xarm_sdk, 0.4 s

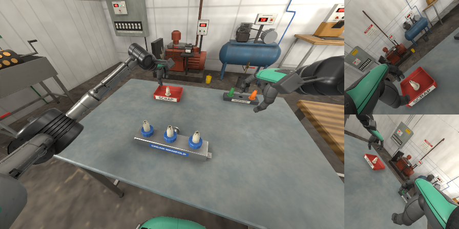R 486 -200 207, 29 3 -96, 91 29 29, 65, tips 15 7 124, 24 87 125, 6 87 125, -10 40 66, -21 39 59. L 698 134 154, 28 -1 -96, -94 22 -27, 46, tips 15 -17 125, 24 -77 126, 6 -77 125, -10 -40 66, -22 -39 60. Base. Head 7 35. Camera 146 11 431, 72 11 -68, 13 -99 -2
right.set_servo_cartesian([486.4, -200.3, 206.9, 163.2, 3.3, 106.5])
right.set_gripper_position(574)
right.move_thumb(14.8, 6.8, 123.9)
right.move_index(24.2, 86.8, 125.5)
right.move_middle(6.1, 86.5, 125.2)
right.move_ring(-10.2, 40.1, 66.1)
right.move_little(-21.1, 39.2, 59.4)
left.set_servo_cartesian([698.0, 134.4, 154.4, -164.1, 2.7, -102.3])
left.set_gripper_position(405)
left.move_thumb(14.9, -16.6, 124.8)
left.move_index(23.9, -77.3, 125.5)
left.move_middle(6.1, -77.4, 125.1)
left.move_ring(-10.0, -40.5, 66.1)
left.move_little(-21.5, -39.1, 59.6)
base.move(0.0, 0.0, 0.0)
head.move(7.5, 35.5)

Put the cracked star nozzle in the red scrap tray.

finish()
